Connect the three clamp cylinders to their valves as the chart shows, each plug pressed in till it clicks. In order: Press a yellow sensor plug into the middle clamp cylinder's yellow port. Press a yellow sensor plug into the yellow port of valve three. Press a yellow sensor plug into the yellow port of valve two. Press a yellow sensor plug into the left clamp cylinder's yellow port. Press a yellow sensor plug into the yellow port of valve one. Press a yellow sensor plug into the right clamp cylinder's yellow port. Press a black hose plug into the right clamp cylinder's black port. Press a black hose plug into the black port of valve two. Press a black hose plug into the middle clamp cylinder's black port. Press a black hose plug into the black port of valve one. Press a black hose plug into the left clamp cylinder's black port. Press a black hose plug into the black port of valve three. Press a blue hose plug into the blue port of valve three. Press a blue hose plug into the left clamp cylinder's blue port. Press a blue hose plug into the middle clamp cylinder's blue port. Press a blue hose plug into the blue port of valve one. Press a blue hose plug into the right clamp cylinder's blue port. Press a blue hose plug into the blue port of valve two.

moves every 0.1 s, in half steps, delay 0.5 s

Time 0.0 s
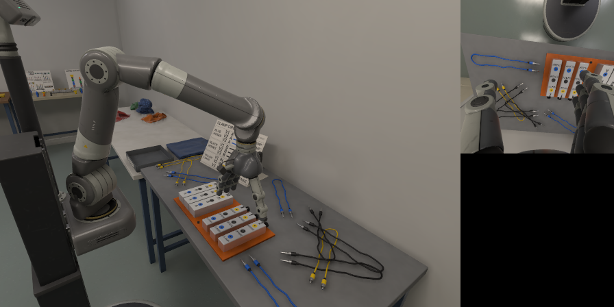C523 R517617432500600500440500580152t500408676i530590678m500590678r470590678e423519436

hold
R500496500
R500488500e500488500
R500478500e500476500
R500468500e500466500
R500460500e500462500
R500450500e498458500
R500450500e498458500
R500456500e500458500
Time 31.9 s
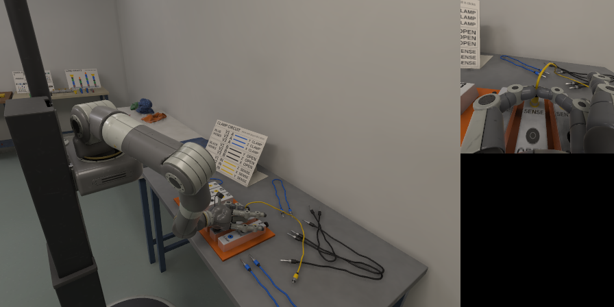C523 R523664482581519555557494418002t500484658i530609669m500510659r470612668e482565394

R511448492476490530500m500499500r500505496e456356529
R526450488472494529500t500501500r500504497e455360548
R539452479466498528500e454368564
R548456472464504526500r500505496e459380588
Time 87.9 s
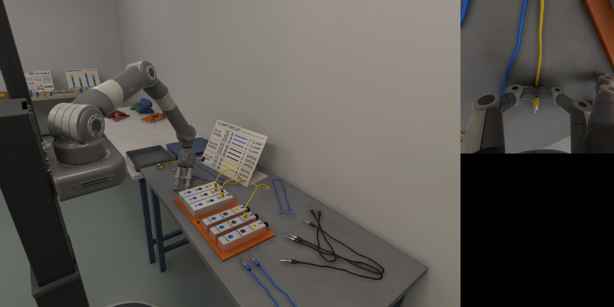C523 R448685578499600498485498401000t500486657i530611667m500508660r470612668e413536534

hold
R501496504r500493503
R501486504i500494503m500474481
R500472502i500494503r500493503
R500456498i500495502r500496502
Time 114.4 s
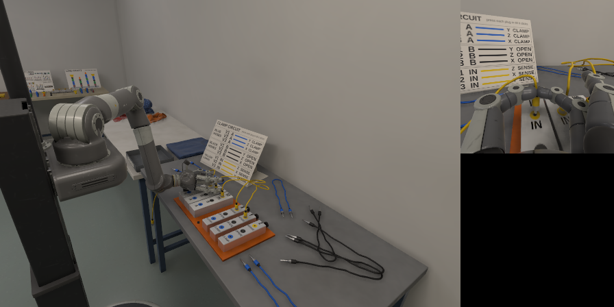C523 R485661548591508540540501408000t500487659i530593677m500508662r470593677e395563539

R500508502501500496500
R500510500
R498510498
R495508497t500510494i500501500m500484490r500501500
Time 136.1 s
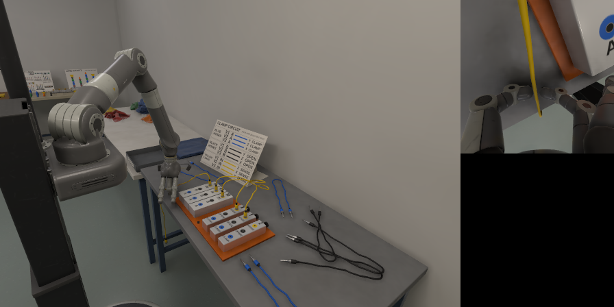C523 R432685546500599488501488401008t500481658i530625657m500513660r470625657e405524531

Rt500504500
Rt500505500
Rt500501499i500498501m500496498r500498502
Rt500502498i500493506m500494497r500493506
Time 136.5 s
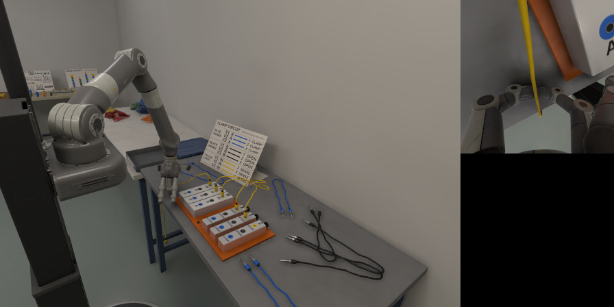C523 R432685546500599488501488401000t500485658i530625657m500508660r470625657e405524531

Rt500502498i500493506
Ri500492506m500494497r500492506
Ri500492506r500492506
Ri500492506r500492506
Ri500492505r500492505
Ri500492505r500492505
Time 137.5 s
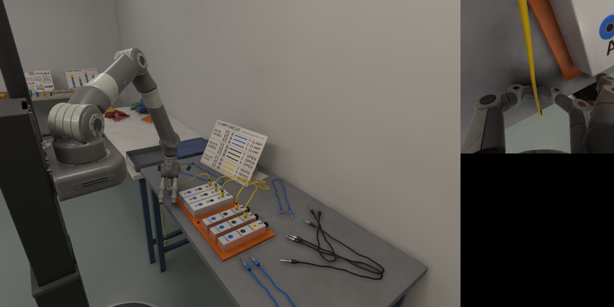C523 R432685546500599488501488401000t500488658i530613666m500507660r470613666e405524531

R500478498
R500474498500502500500
R500478498
R500486500
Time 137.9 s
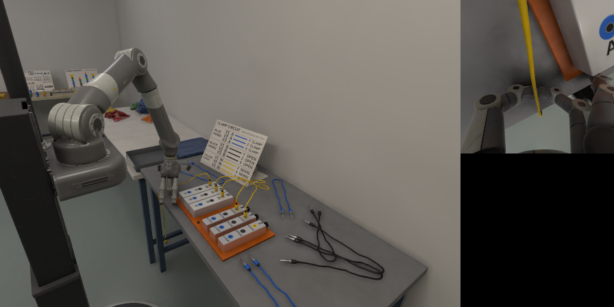C523 R432685546500599488501488401000t500488658i530604672m500507660r470604672e405524531

hold
hold
hold
hold
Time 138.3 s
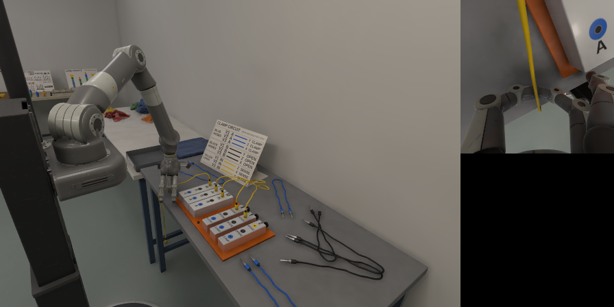C523 R432681545500599489500489401000t500488658i530600673m500507660r470600673e404521530

hold
hold
R489490498
R477480496498500500500
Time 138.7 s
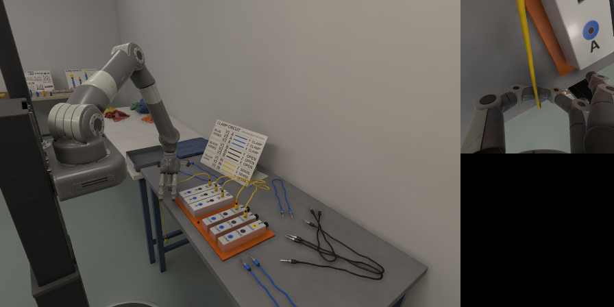C523 R432680545500599488500488401000t500488658i530600673m500506660r470600673e403519529

R466470493
R460464490
R458462491
R456460491498498502500
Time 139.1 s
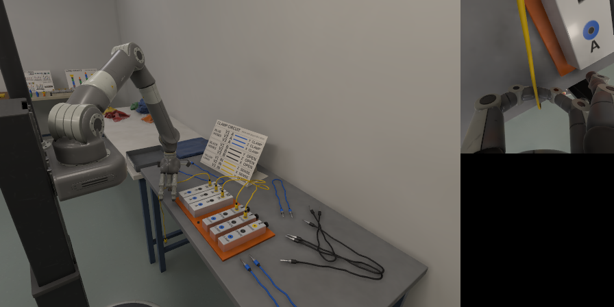C523 R432680545500599488500488401000t500488658i530600674m500506660r470600673e403520529

R460458492
R464454492498498500500
R468452493498498500500
R473448494
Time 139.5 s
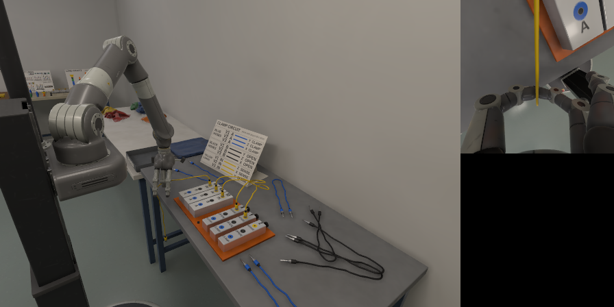C523 R424673544500599488500488401000t500488658i530600674m500506660r470600673e397514527

R477446496
R483446495498498500500
R485444496
R488442498500500502500
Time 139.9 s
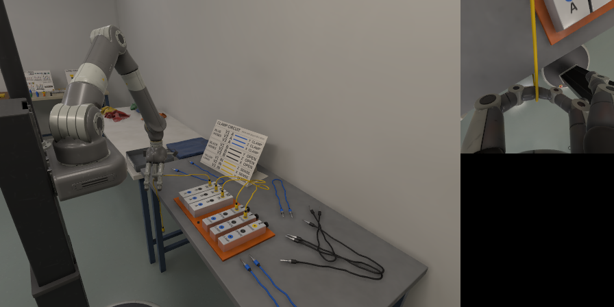C523 R416663542500599487502487401000t500488658i530600674m500506660r470600673e390505522

R490442500
R492442499e496464460
R492442501498502500500
R496440503
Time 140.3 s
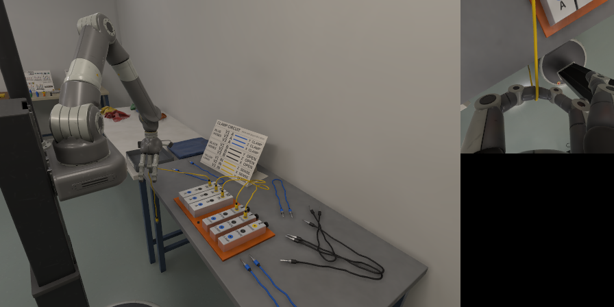C523 R411649541499599487503487401000t500488658i530600674m500506660r470600673e383494513

R499440506498502502500m500495497
R500440510498504502500
R505442515500506500500
R511446520500508498500
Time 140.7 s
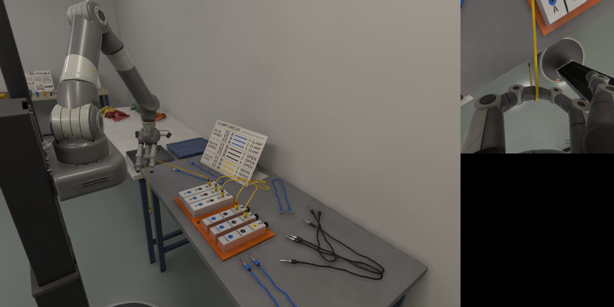C523 R410638541498599488502488401000t500488658i530600674m500506660r470600673e382487506

R516448526500508498500
R521452529500508498500
R523456533502510498500
R526460536502510498500
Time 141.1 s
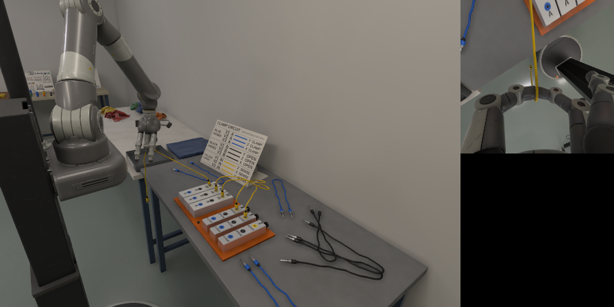C523 R411625543496599487500487401000t500488658i530600674m500506660r470600673e382481498

R528464538500510498500
R533468539500512498500
R535474541500512498500
R537478543499512496500
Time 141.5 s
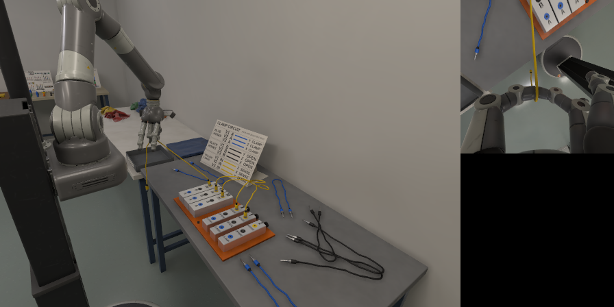C523 R416615548496599488493487401000t500488658i530600674m500506660r470600673e383478494

R537482543499512496500
R539486542502512498500
R541490540502512498500
R540492536500512500500
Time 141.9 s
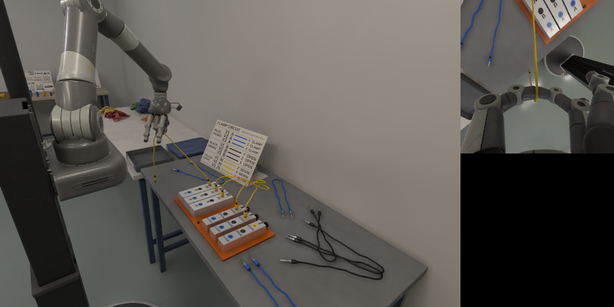C523 R423608556496599488484488402000t500488658i530600674m500506660r470600673e384480496

R531494529500508500500t500503498
R521496519502504500500
R511498508502502500500
hold
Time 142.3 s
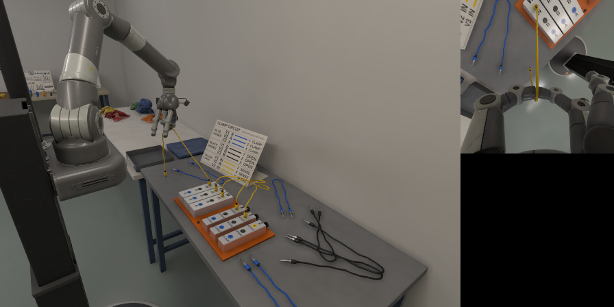C523 R431605565497599488475488404000t500488658i530600674m500506660r470600673e387484502

hold
hold
hold
hold
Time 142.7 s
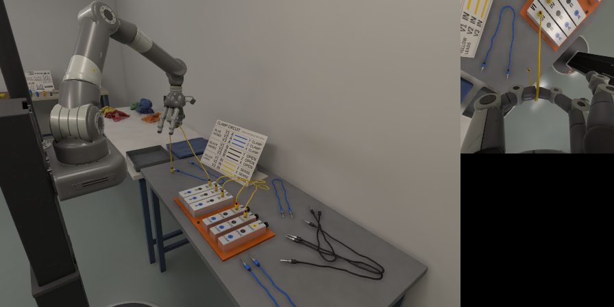C523 R437604571496599488470487405000t500488658i530600674m500506660r470600673e390488508

hold
hold
hold
hold
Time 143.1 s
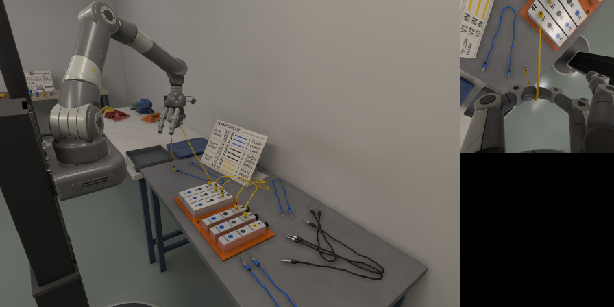C523 R438604571496599488470488405000t500488658i530600674m500506660r470600673e390488508

hold
hold
hold
hold
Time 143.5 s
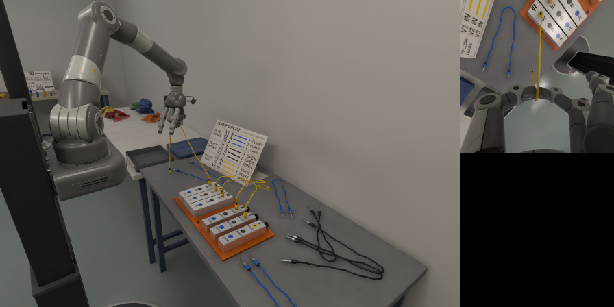C523 R438604571496599488470488405000t500488658i530600674m500506660r470600673e390488507

hold
hold
hold
hold
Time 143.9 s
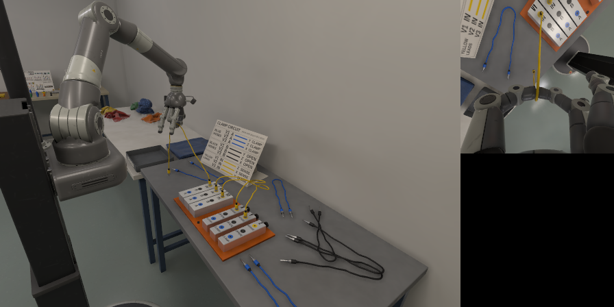C523 R438604571496599488470488405000t500488658i530600674m500506660r470600673e390488507

hold
hold
hold
hold
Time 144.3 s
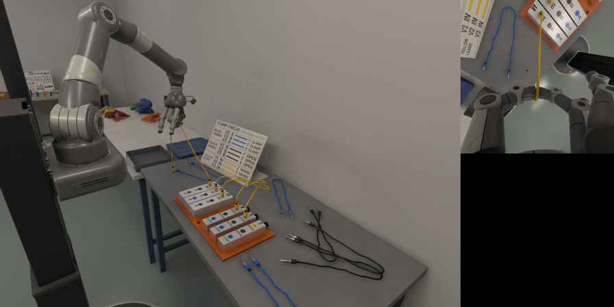C523 R438604571496599488470488405000t500488658i530600674m500506660r470600673e390488507

hold
hold
hold
hold
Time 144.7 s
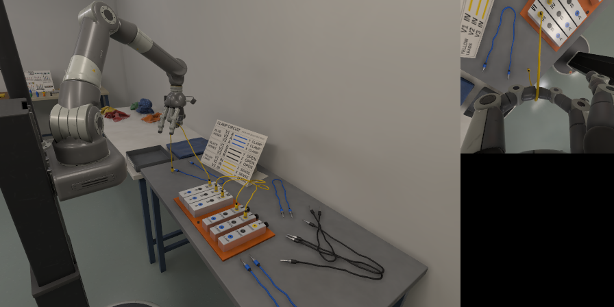C523 R438604571496599488470488405000t500488658i530600674m500506660r470600673e390488507

hold
hold
hold
hold
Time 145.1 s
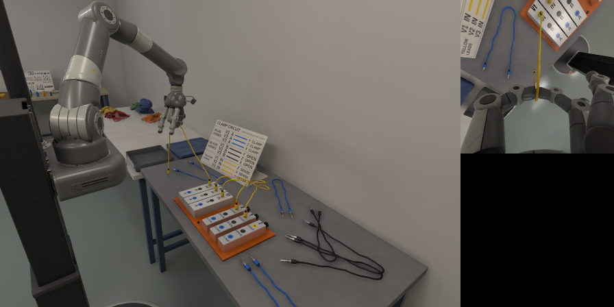C523 R438604571496599488470488405000t500488658i530600674m500506660r470600673e390488507

hold
hold
hold
hold
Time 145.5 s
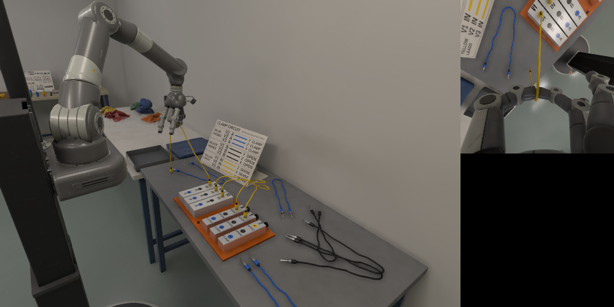C523 R438604571496599488470488405000t500488658i530600674m500506660r470600673e390488507

hold
hold
hold
hold
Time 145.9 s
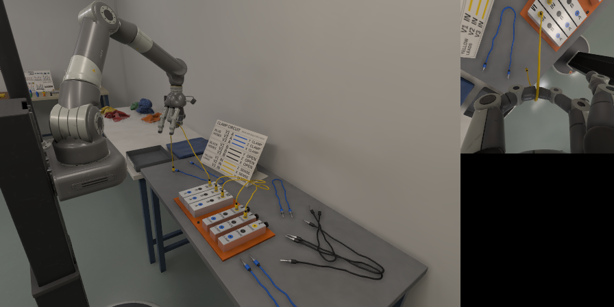C523 R438604571496599488470488405000t500488658i530600674m500506660r470600673e390488507

hold
R513500506500502498500
R526500512500504498500
R537506516502504500500
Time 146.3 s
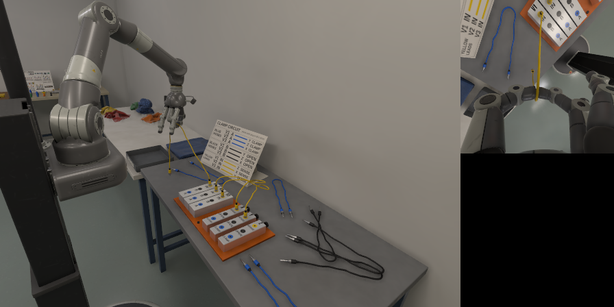C523 R438604571496599488470488405000t500488658i530600674m500506660r470600673e390488507

R546512519502504500500
R548518519502506500500
R545522517
R543526515500504500500
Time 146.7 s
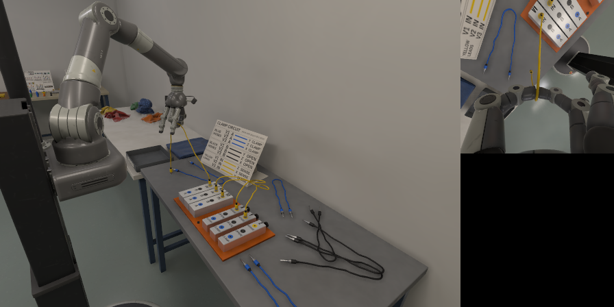C523 R439604571497599488469488406000t500488658i530600674m500506660r470600673e390489508

R541530514
R538534512500502500500
R538536510500502500500m500494497
R538538508500502500500
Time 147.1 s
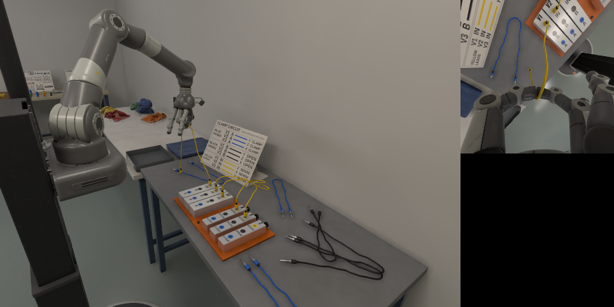C523 R449607575496599489465489407000t500488658i530600674m500506660r470600673e395494513

R537538506500504500500
R537536506
R539536506
R539536504
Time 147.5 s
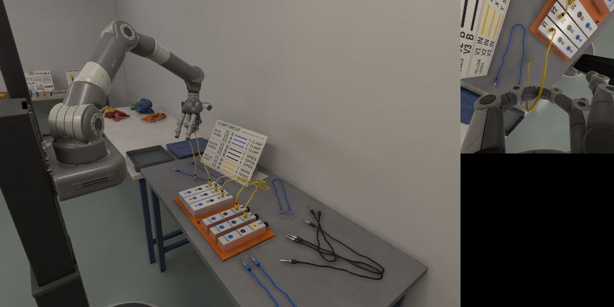C523 R458614579496599488464488408000t500488658i530600674m500506660r470600673e401501519

R539536504502502500500
R539536504
R539536504
R541536504
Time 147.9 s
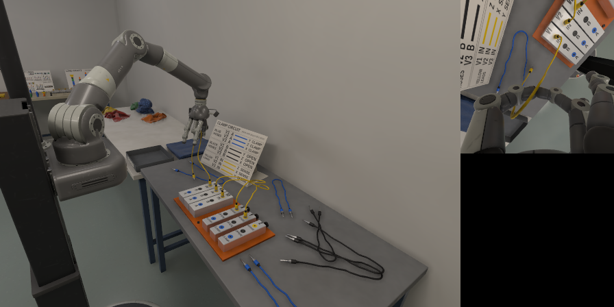C523 R466622580495599488462487409000t500488658i530600674m500506660r470600673e408510523

R541534504500502500500
R539536502
R539536502
R537536502502500498500
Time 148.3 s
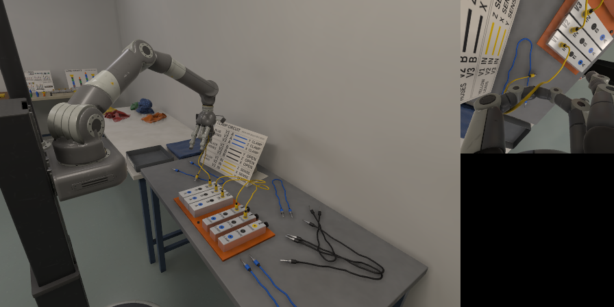C523 R475630581495599488461487409000t500488658i530600674m500506660r470600673e415518526

R537538502
R538538500
R538538500
R536538500
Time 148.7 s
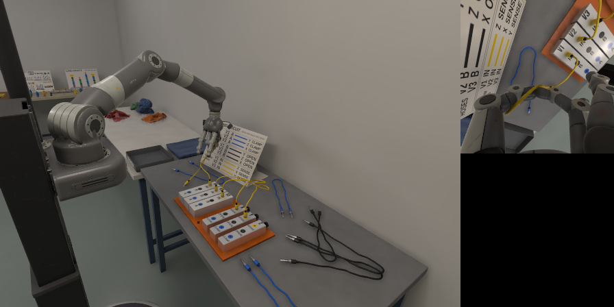C523 R484638582494599487460486409000t500488658i530600674m500506660r470600673e422527528

R533536501
R528528499504500499500
R520518499
R510508500502500498500
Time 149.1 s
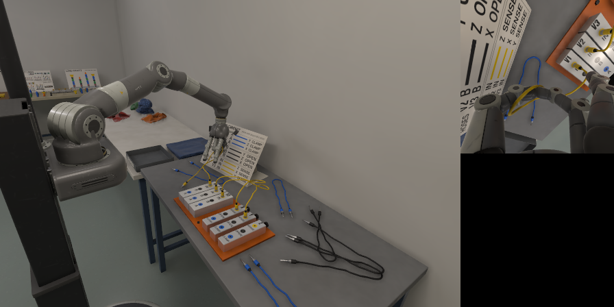C523 R492647582495599488460487409000t500488658i530600674m500506660r470600673e429537528

hold
R500500500
hold
hold
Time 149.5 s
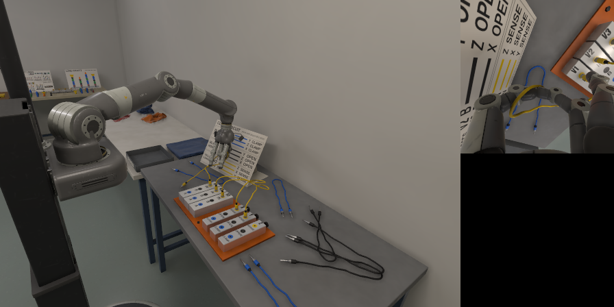C523 R499654582495599489460488409000t500488658i530600674m500506660r470600673e436546527

hold
hold
hold
Rt500500502i500503499m500499501r500503499
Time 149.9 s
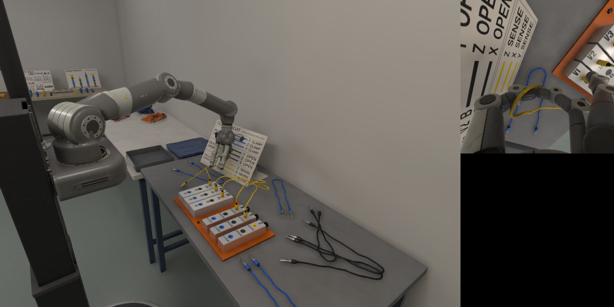C523 R500655582496599489460488409000t500488658i530600674m500506660r470600673e437547527

Rt500484512i500512493m500516510r500512493
Rt500469516i500519488m500533514r500516490
Rt500464514i500519487m500540514r500516489
Rt500472508i500514490m500532509r500514489
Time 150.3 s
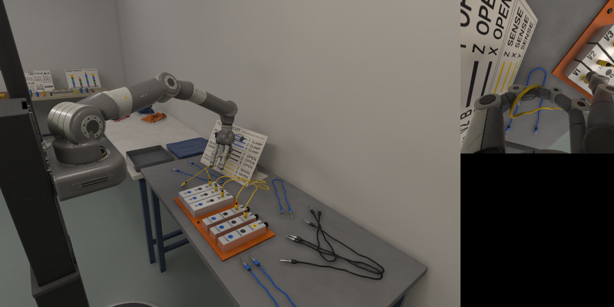C523 R500655582496599489460488409000t500488658i530600674m500506660r470600673e436547527

Ri500508494m500521504r500510492
Rt500493501m500509502
Rm500502500
Rt500499499m500499500
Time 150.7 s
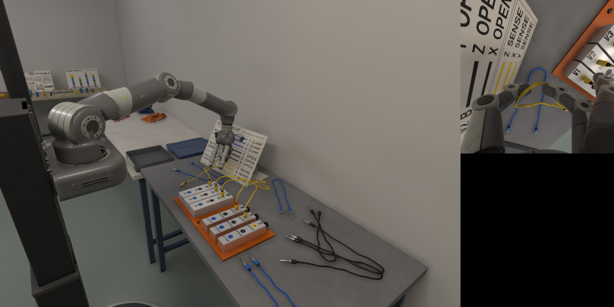C523 R500655582496599489460488409032t500470670i530614666m500526672r470613666e436547527

Rt500499500
Rm500499500
hold
R500504500
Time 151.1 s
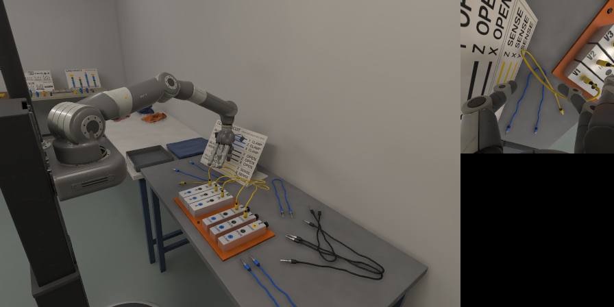C523 R500655582496599489460488409081t500448676i530624658m500552678r470625657e436547527

R500514500
R500516500504500499500
R500514498508500497500
R500502498510500496500
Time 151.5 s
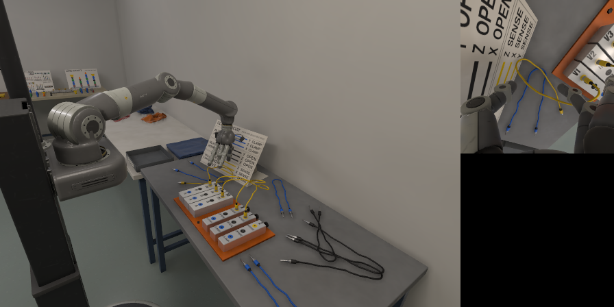C523 R500655582496599489460488409080t500447676i530624657m500551678r470625657e436547527

R500490498510500496500
R500482500506500497500
R498476500504500497500
R500474500
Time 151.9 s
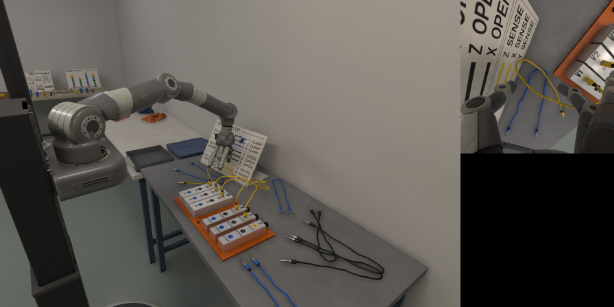C523 R500657582496600491460490409081t500447676i530625657m500551678r470625657e437548527

R500474498502500500500
R502476498502500500500
R500476500504500499500
R500478500
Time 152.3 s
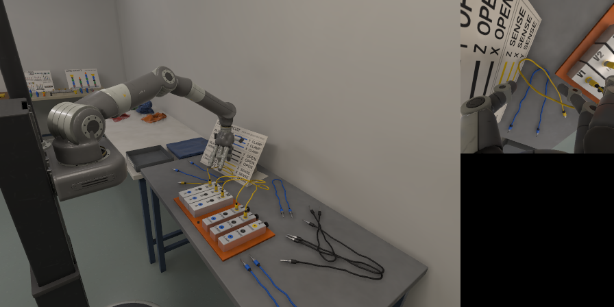C523 R500654582499600497460497409081t500447676i530625657m500551678r470625657e434540527

R500478500502500498500
R500486498
hold
hold
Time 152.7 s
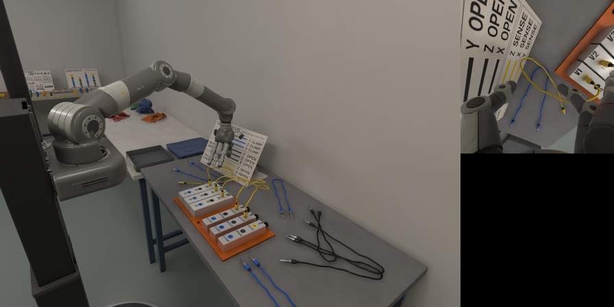C523 R500650582500600498460498409081t500447676i530625657m500551678r470625657e433536526

R500496500t500501500m500499500
R494478501t500509493m500491493
R484460501502496500500t500512488m500488488
R459452498502492500500t500512486m500487485
